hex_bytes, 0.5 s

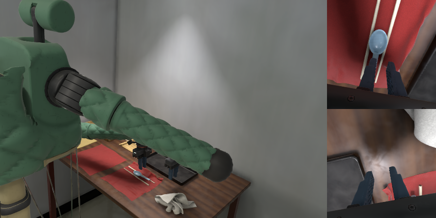R 132 883 1312, 0 100 0, -66 0 -75, 30. L -41 890 1396, 7 100 -6, 66 0 75, 20. Base. Camera 957, 3 35 94, 100 -9 0

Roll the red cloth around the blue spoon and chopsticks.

5FC7DE86F800800800BB0B349947B08068AF7FCC32800800800
